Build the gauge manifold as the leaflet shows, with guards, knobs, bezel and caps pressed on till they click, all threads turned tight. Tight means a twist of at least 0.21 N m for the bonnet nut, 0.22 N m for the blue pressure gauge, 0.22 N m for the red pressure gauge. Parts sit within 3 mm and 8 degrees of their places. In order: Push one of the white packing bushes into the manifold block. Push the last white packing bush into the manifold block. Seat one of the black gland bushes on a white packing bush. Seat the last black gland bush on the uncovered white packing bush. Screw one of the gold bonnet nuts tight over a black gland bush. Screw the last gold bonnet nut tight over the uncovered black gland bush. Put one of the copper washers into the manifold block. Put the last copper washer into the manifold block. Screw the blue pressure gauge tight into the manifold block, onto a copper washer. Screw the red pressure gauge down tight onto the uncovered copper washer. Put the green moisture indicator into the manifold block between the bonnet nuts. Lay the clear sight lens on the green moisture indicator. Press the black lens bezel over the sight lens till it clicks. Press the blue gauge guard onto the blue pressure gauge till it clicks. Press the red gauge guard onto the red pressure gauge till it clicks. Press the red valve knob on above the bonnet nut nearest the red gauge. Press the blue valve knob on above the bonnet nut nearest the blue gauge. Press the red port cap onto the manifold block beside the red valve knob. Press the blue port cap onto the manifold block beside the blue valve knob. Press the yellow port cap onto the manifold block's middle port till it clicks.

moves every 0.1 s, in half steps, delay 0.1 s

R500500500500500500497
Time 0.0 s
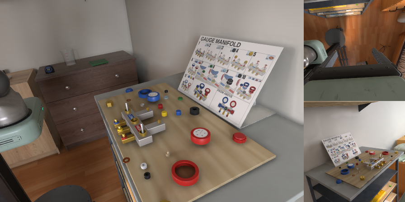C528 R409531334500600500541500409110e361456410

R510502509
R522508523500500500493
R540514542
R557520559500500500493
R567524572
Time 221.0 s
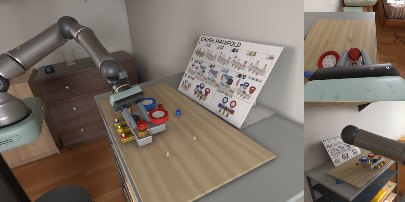C528 R484588381543564436417501444040e405515482

hold
R500526502
R500526502
hold
R500524502
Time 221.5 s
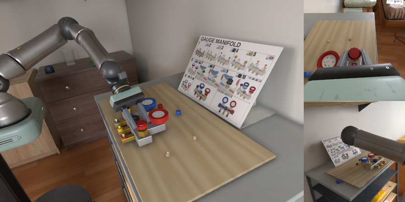C528 R484589381543563436417501444040e405515482

R500512502
R500502502505500505516
R500498502
hold
hold
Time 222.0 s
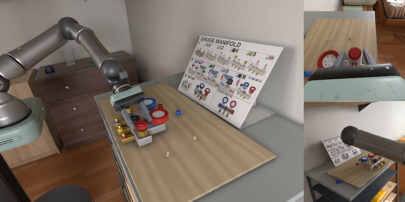C528 R484588382542565437417500444056e404515482

R500496500
R500480500
R499464506e488498510
R491470540507500505500e471504529
R483484576514500510500e456510542
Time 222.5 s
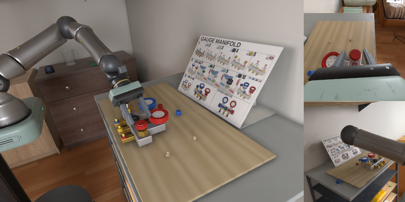C528 R483582388540569440417500444056e401515485

R477496593516500511500e451508543
R478504599518500511500e450502537
R477504603518500513500e451498533
R477504603518500513500e452496528
R477506603518500513500e457492522
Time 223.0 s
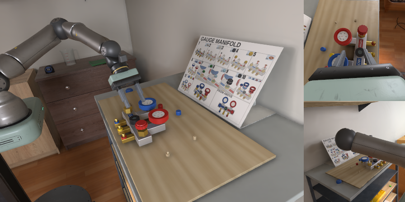C528 R476583416532582453417500444056e387515495

R477506603518500513500e458490517
R477510603518498513500e462490515
R477516601518498513500e467492512
R479522601518500511500e471494511
R477524601518500511500e475496508
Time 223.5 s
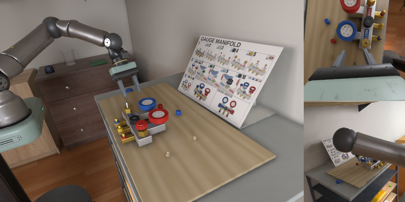C528 R470587445522592468417500444056e377513499

R477526601518500513500e479494506
R479524601518500513500e484492503
R479524601518500513500e487496504
R477524601518500513500e489500504
R477526601518500511500e490500504
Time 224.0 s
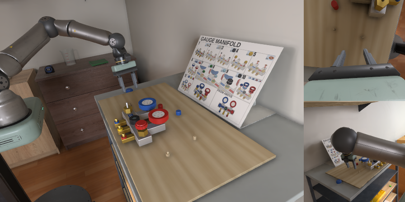C528 R463594473510598485417500444056e372513501

R478524599520500511500e494498501
R480522595518498511500e498500500
R481522589516498511500e500504502
R483520568514500508500e502506502
R489516542509500507500
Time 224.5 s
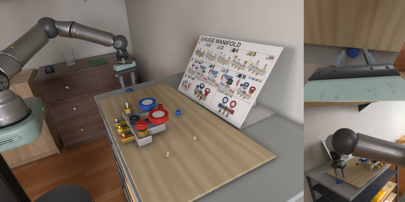C528 R458599495501600498418500443056e371514501

R495508521
hold
hold
hold
hold
R500516498
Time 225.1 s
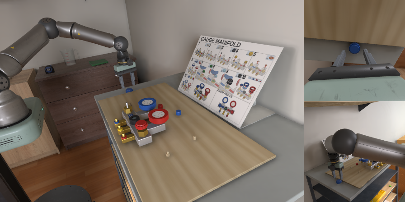C528 R457600498500600500418500443056e371514501

R500532498
R502536498
R500530500
R500518500
R500506500500500500475
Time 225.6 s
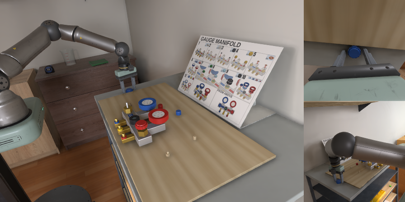C528 R457608497500600500418500443055e373517502

hold
hold
hold
R500498500
R501482496
R502466486500498500500e495486497
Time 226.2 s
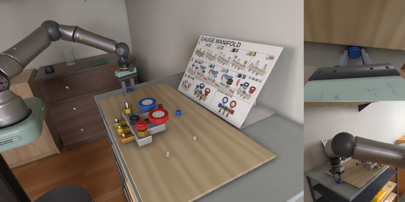C528 R458605496500600500418500443040e373516502

R506460452500490500500
R509462421500482500500
R512464403500478500500e522460472
R511466399500476500500e525462469
R513468396500476500500e531464466
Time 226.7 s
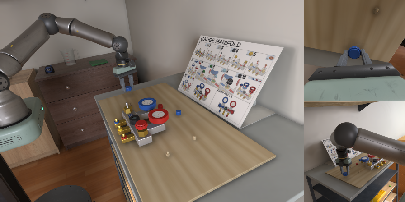C528 R460596476500600500429500430040e377506495

R512470392498476500500e534464462
R512472394498476500500e536468459
R512472394500476500500e537470457
R512472394500476500500e539472455
R511474397500476500500e541474452
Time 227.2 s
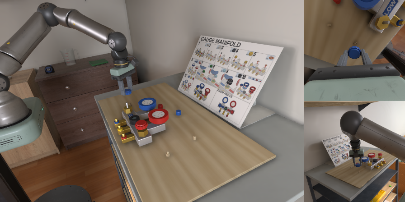C528 R463588446500600501447501415040e387497484

R511480399498476500500
R510488405498478500500
R508494428500484500500
R506498452500490500500
R504500477
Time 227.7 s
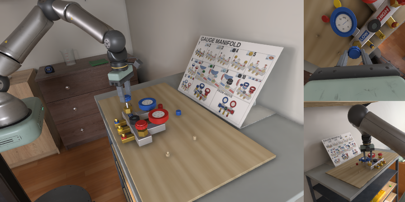C528 R466585423500600500463500407040e397492472

hold
hold
hold
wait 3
R498506500500498500500e501508506
R498510500
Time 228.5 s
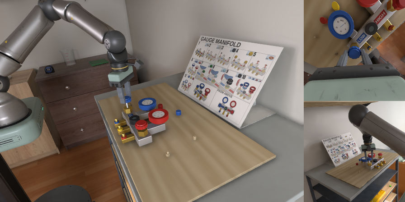C528 R466585423500600500463500407040e397493472

R500514500500500500500
R500514498
hold
R500502500
hold
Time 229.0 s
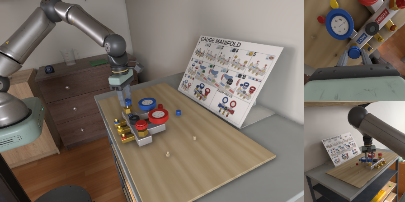C528 R466588423500600500463500407040e398494472

hold
R500506500
R500512500
R500516500
R500518500
R500524500
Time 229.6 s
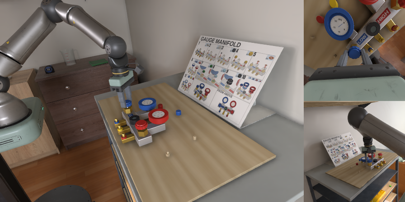C528 R466590423500600500463500407040e399495472

R500528500
R500530500
hold
hold
hold
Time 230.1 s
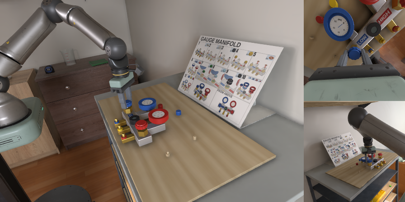C528 R466591423500600500464500407040e399495472

R498510500
R498500500500500502516
hold
R500498500
hold
R500496500
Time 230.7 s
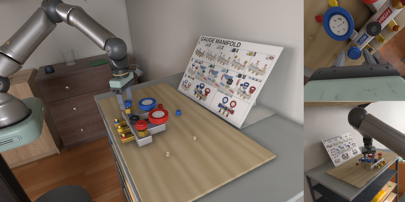C528 R466591423500600500464500407056e399495472

R500476500
R506456501500498498495e486488502
R533452515500490498500
R564460530500480500492
R590478539500470502500
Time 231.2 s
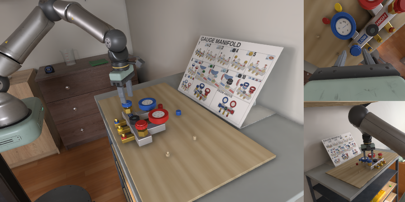C528 R473581427500600500471500404043e399494471

R603498545500464500493e556546482
R608514549500464500500e562558481
R599528546500466500500e563562475
R568560529500478498500e548558484
R531588515502490498500e532552497
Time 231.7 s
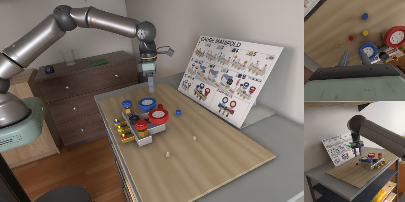C528 R499587438499600499501499400036e415509465

R509580505e519540503
R502558500
R500530500
hold
hold
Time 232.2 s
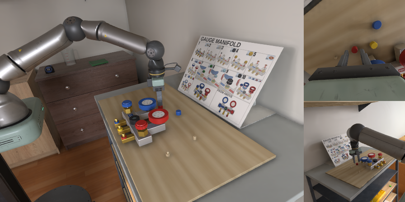C528 R500600438500600500502500400036e418515465

hold
R498510498
R496520499
R496524501
R498520500
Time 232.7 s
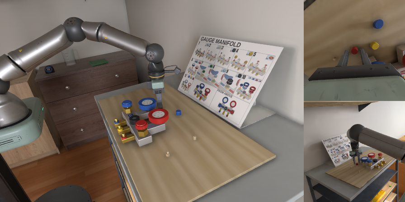C528 R499604438500600500502500400036e418516466

R500512500
R500504500500500500474
hold
hold
hold
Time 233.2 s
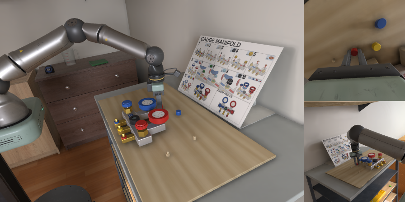C528 R499605438500600500502500400021e418517466

R500496500
R500478500
R500454500
R499424496e486468498
R494406489
R476422464
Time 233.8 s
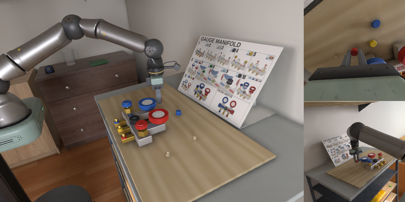C528 R499592438500600500502500400021e415510465

R458448432
R446474412e483458483
R441494403e489466482
R439504403e492470477
R438506401e497472472
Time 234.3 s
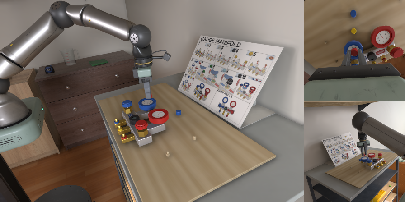C528 R484583414500600501502501400021e411498460

R439516403
R443526404
R444532410
R450534419e514500465
R464534443
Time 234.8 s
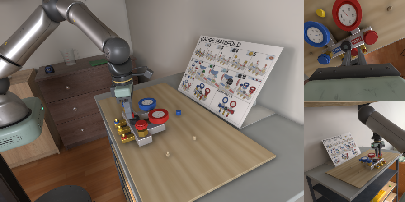C528 R468590388500600501502501400021e413493449

R480532469
R492518489
R500506498
hold
R500500500
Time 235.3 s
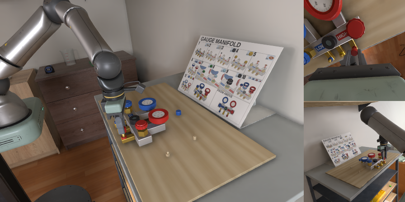C528 R466594384500600500502500400021e415495447

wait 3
R498502500
R496504501
R496506501
R498506500
R500510498
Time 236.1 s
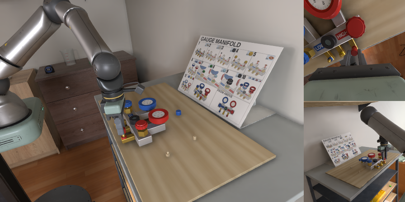C528 R465596384500600500502500400021e415495447

R500514498
hold
R500502500
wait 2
R500506500
R500512500
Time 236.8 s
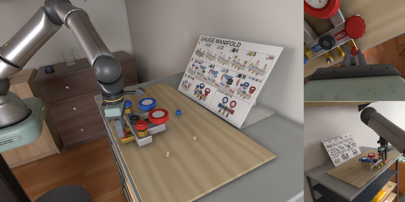C528 R465598384500600500502500400021e416496446

R500516500
R500518500
R500520500
R500524500
R500524500
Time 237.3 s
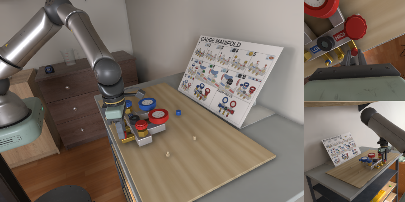C528 R465599384501600500502500400021e416496446

hold
hold
R500512500e505510507
R500502500500500502515
R498498500
hold
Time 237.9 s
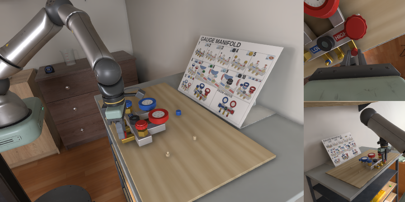C528 R465599384500600500503500400036e416497447

hold
R502496500
R502480500
R505460503
R521440515
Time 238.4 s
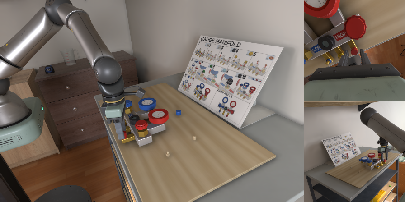C528 R465595384500600500503500400036e415494447

R544432531e485490517
R567448545e499512520
R581470557e513526516
R587490560e522536510
R590502564e529546505
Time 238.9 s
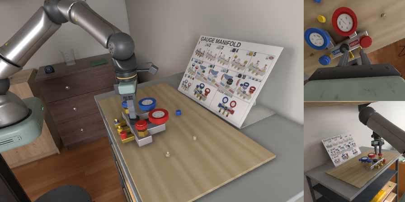C528 R481583396500600500502500400036e416498451

R592510563e533552501
R592512561e535556494
R589520560
R583534557
R574552550500500498500
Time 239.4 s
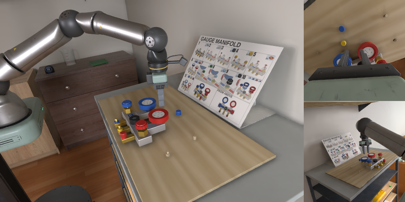C528 R506586413499600500502500400036e426515448

R560564541
R541558525
R523540514
R512520508
R504508501
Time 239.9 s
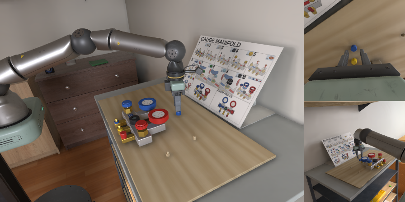C528 R518600422500600500502500400036e432527444

hold
hold
hold
R500510498
R500520498
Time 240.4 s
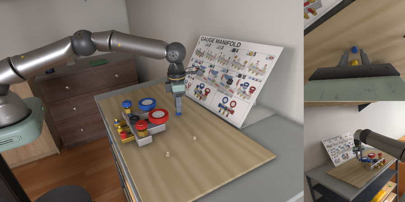C528 R518601421500600500502500400036e432528444

R500522498
R500518500
R500512500
R500504500500500500475
R500500500
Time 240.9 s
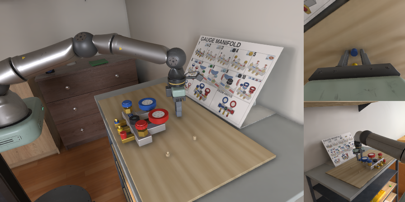C528 R518605421500600500502500400022e432529444

hold
hold
R498498500
R491484497e494490511
R481466495e487474520
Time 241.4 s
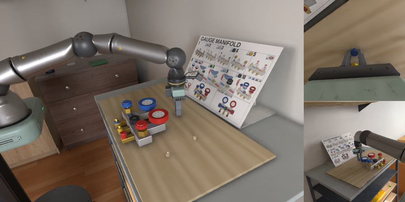C528 R517603421500600500502500400021e432529445

R460448493
R441436490
R427430488
R418434486
R408456483e444428538
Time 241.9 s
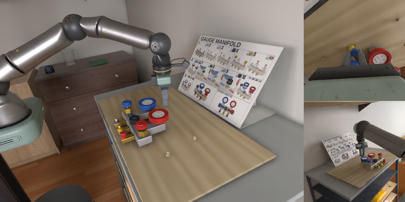C528 R501587418501600500502500400021e420508454

R397478481e444438538
R393492482e443442532
R393496480e443444522
R393498480e442446516
R395502481e445452511
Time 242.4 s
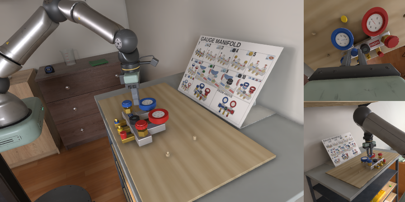C528 R469584412501600500502500400021e404491462

R412524483e463470506
R431546485e485488505
R456550491e500502502
R477538496e506506501
R491520497
